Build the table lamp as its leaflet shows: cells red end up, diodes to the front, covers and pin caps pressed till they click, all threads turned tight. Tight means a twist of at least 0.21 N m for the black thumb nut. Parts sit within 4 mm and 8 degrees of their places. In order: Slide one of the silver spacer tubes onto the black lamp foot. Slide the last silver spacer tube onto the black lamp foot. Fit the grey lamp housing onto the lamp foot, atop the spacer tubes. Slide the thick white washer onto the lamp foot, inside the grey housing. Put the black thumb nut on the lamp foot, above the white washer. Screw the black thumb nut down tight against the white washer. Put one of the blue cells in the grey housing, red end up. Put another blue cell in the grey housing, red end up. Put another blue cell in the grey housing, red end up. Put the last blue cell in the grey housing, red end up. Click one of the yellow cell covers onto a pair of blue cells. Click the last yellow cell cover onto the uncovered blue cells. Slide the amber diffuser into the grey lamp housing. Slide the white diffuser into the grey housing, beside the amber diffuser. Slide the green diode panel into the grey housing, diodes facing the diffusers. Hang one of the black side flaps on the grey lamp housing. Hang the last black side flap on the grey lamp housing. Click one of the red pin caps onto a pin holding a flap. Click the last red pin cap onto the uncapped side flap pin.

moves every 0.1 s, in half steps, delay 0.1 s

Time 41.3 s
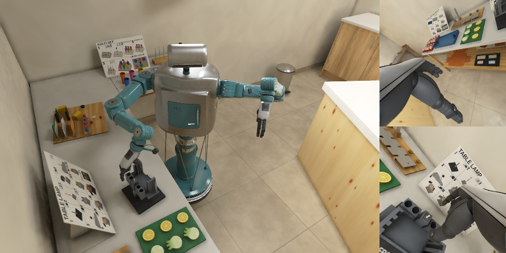C541 R437733435501600504426504432046t515506621i516591625m506544575e404693506 L596707488500600500515500599096t515512623i521394624m504394625e636701558

R413500592500470500500t500505491i501489484e378502592
R409512600501468498500t500505493i500497493e383508610
R408520601501468498500i500497496e393510625
R409524600500468500500t500504499i500498500m500500499
R408526601502468501500t500501499i500499498
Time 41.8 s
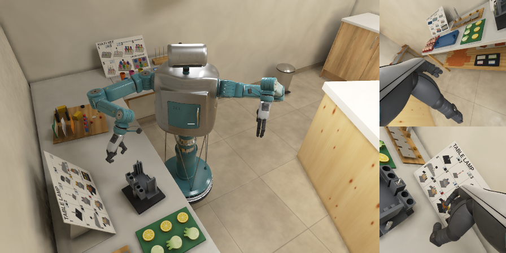C541 R414734460500600503447503415029t516516607i516578609m506544575e375695537 L596707488500600500515500599096t515512623i521394624m504394625e636701558

R408524601502470501500t500503499i500497498
R409522600500470500500t501507498i501493497m500500497
R409522600501468498500t500501499i500498499m500500501
R409524600501468498500t500498500i500502501m500500501
R409524600500470500500
